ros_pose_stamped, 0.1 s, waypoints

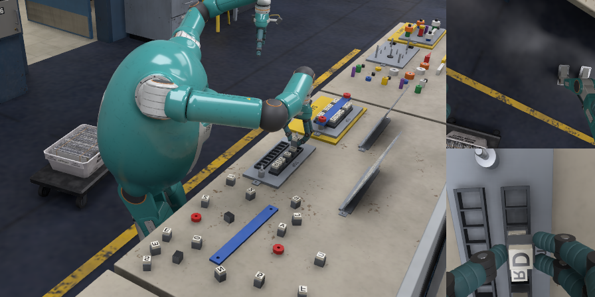R 452 56 82, 0 0 -100, 92 -40 0, 21, tips 0 -19 145, 12 19 146, -12 19 147. L 276 517 248, 1 0 -100, 3 -100 0, 126, tips 0 75 145, 12 -74 147, -12 -74 147. Base. Camera 375 -1540 954, -10 86 -51, 99 14 4
right_pose: {position: {x: 0.4524, y: 0.0555, z: 0.0820}, orientation: {x: 0.836, y: 0.549, z: -0.002, w: 0.001}}
right_gripper: {position: 0.0212}
right_thumb: {thumb_x: 0.0000, thumb_y: -0.0194, thumb_z: 0.1453}
right_index: {index_x: 0.0115, index_y: 0.0190, index_z: 0.1463}
right_middle: {middle_x: -0.0115, middle_y: 0.0188, middle_z: 0.1468}
left_pose: {position: {x: 0.2759, y: 0.5170, z: 0.2479}, orientation: {x: -1.000, y: -0.013, z: -0.003, w: 0.000}}
left_gripper: {position: 0.1261}
left_thumb: {thumb_x: 0.0000, thumb_y: 0.0751, thumb_z: 0.1454}
left_index: {index_x: 0.0115, index_y: -0.0741, index_z: 0.1465}
left_middle: {middle_x: -0.0115, middle_y: -0.0741, middle_z: 0.1465}
base: {forward: 0.0000, left: 0.0000, turn_left: 0.000}

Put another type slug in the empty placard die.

right_pose: {position: {x: 0.4557, y: 0.0707, z: 0.0738}, orientation: {x: 0.823, y: 0.568, z: 0.003, w: 0.000}}
right_gripper: {position: 0.0065}
right_thumb: {thumb_x: 0.0000, thumb_y: -0.0106, thumb_z: 0.1421}
right_index: {index_x: 0.0115, index_y: 0.0133, index_z: 0.1446}
right_middle: {middle_x: -0.0115, middle_y: 0.0119, middle_z: 0.1444}
left_pose: {position: {x: 0.2760, y: 0.5168, z: 0.2479}, orientation: {x: -1.000, y: -0.013, z: -0.003, w: 0.000}}
base: {forward: -0.0005, left: -0.0002, turn_left: -0.001}
